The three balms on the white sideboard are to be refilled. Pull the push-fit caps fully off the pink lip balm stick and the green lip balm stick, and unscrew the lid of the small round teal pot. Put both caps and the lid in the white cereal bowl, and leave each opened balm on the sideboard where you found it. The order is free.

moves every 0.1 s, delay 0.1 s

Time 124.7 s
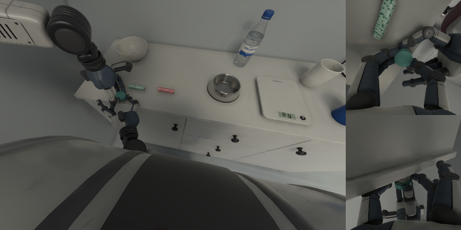C562 R447598321463507593407500463029t500473645i523578645m500520644r477578645e540614237 L445592322500600502525501403030t500524644i523482645m500476646r477422645e375510292

L499506499498486500500e499504501
hold
hold
L499506499498497500500
hold
R501512502 L499506499498498500500
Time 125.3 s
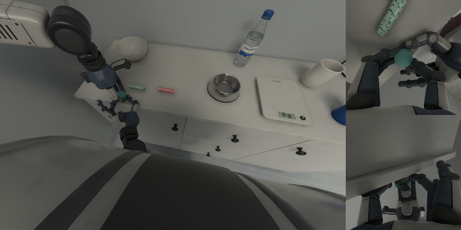C562 R447598320463507593407500462028t500473645i523578645m500519643r477578645e540614236 L445592322501600502541501409030t500523644i523481645m500476646r477422645e375510292

R501509502 L499505500499503500500
R501507503 L499504500499509500500
R501504503 L499503500498512500500
R501501502t500532486m500461479 L499502500498511500500t500472487i500522491m500525491
R501501502t500511497m500485495 L499502500499507500500t500490497i500508498m500509498
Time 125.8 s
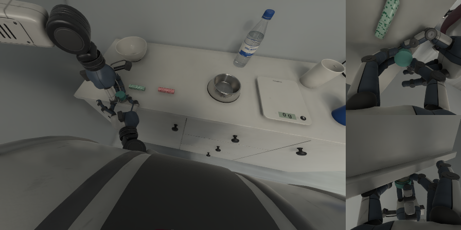C562 R448597320463508593407500463027t500474645i523578645m500519644r477578645e540614236 L445591322501600501527501404029t500524644i523481646m500476646r477422645e375510291

R501500502t500498500m500499500 Lt500501500i500499500m500499500
Rt500497500m500500499 Lt500502500i500499500m500498500
R500500501t500496500m500501499 Lt500503500i500498500m500498500
R500500501t500495500m500502499 Lt500504500i500498499m500497500
Rt500494500i500512493m500507501r500511494 L500503499499501501500t500506501i500493500m500496500r500488494
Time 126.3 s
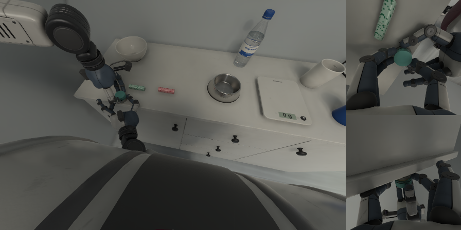C562 R448597320464508593407500464034t500471645i523578645m500523644r477578645e539614236 L445591322501600501523501403036t500526644i523477646m500473646r477422645e375510291

Rt500496500i500517490m500509502r500517491 L500502500499505501500t500504501i500492500r500486492
R500501500i500518488m500509503 L499500501499509500500t500503501i500493501m500499500r500486492
Ri500514490m500504502r500512492 L499499501500512500500i500497500r500487491
Ri500509493r500509493 L499499502500513500500r500489492
Ri500506496m500499500r500507494 L500499502500512500500i500501500r500492494
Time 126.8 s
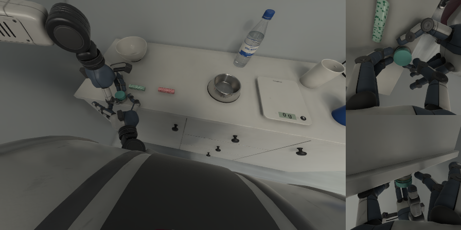C562 R448597321464508593407500464048t500467645i523598633m500533647r477596634e539614236 L445591322500600501509501400043t500531645i523469646m500470646r477404635e375510291

L500499501500510500500
Ri500502499 Lr500498498
Rr500503497 L500501500r500498498
hold
Ri500501499 Lr500497497
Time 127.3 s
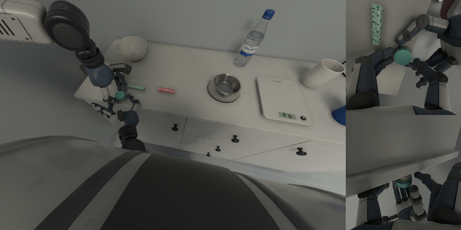C562 R448597320464508593407500464048t500466645i523602630m500532647r477600632e539614236 L445590323500600501498501400043t500531645i523470646m500470646r477400631e375510291

hold
hold
hold
R500502500 L500502500
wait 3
L500501500502500500500t500498500i500501500m500501500r500498498
L500502501505500500500t500492498i500506499m500506499r500500499
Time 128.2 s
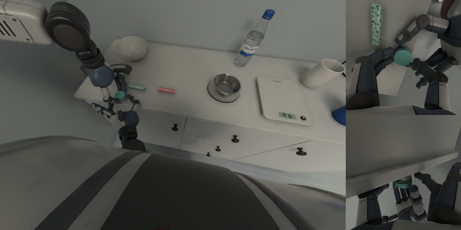C562 R448597320464508593407500464048t500466645i523601630m500532647r477600631e539614236 L445591323500600501498501400043t500531645i523470646m500470646r477400631e375510291

Lt500495500i500505500m500505500r500498498
Lt500496500
Lt500500501i500503501m500504501
Lt500502500i500504500m500499500
Li500504500
Lt500501500i500505500
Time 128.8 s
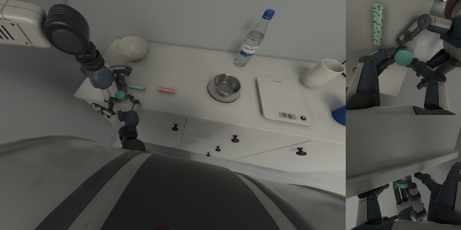C562 R448597321464508593407500464048t500466645i523601630m500532647r477600631e539614236 L445591323500600505498505400035t500527645i523476647m500474647r477401632e375510290

Li500505500
Lt500493499i500505499m500506499
Lt500477492i500516494m500518495r500500499
Lt500464483i500526488m500528490r500503502
Lt500463480i500529485m500528488r500505504
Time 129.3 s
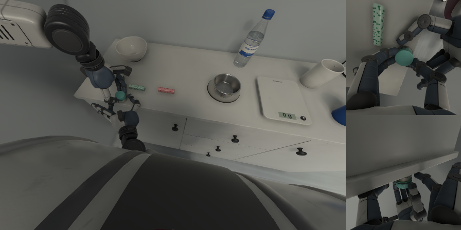C562 R448597320464508593407500464048t500466645i523601630m500532647r477600631e539614236 L445591323500600505498505400031t500526644i523480647m500477646r477401633e375510290

Lt500467484i500528487m500525490r500505504
Lt500474489i500524490m500520493r500504503
hold
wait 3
L500499500
hold
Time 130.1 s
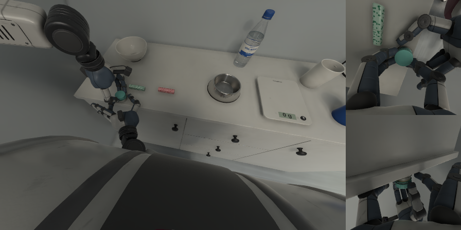C562 R448597320464508593407500464048t500466645i523601630m500532647r477600631e539614236 L445591323500600505498505400029t500524644i523480646m500478646r477410640e375510290

hold
hold
R499499494500501500500t500499499 L499499497
R499498486500502500500 L498498493e494506495
R498497479500502500500 L497498488
R498498476500503500500 L497500483
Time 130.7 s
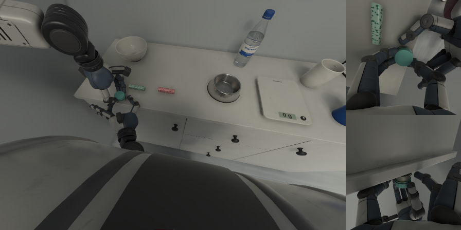C562 R448597318466509594406500465048t500466645i523601630m500532647r477600631e538614234 L445591322500600505498505400029t500524644i523480646m500478646r477410640e374511289

R498499474500503500500t500501501e493503479 L497501480
R498499475500503500500 L496500480
R498499481500503500500 L496500483
R499499489 L498500488
R499501495 L499500494
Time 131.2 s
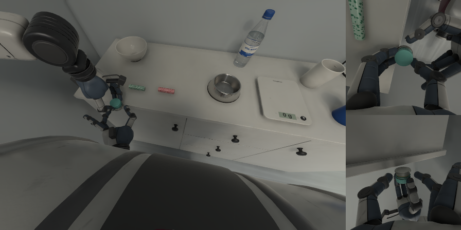C562 R447596305471509595404500470048t500466645i523601630m500532647r477600631e536615224 L443590312500600505498505400029t500524644i523480646m500478646r477410640e369514284

hold
R500503500 L500504500
R500506500 L500507500
R501509500 L500509501
R500510500 L500510501
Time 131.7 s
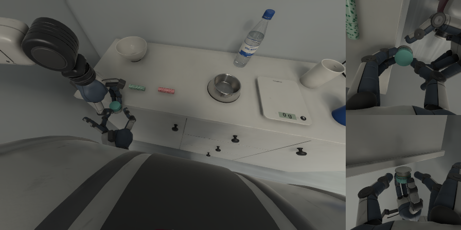C562 R447598304471509595404500471048t500467645i523601630m500532647r477600631e536615224 L442592311500600505498505400029t500524644i523480646m500478646r477410640e369515284

R500509500 L500510500
R500507500 L500508500
hold
R500501500
Lr500501501
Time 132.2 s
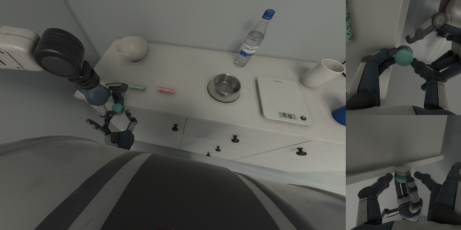C562 R447601304471509595404500471048t500467645i523601630m500532647r477600631e537615224 L442596311500600505498505400029t500524644i523480646m500478646r477410640e369516285

hold
hold
hold
hold
R500499500
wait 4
L501500502
hold
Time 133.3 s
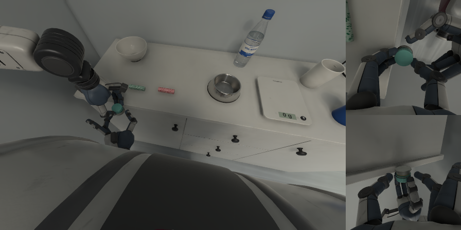C562 R447601304471509595404500471048t500467645i523601630m500532647r477600631e537615224 L442596311500600505498505400029t500524644i523480646m500478646r477412640e369516285

L501500503t500472488i500525489m500522492
L500500503t500469485i500528487m500525490
L500500500t500465483i500530486m500527489
Lt500464481i500531485m500528488
hold
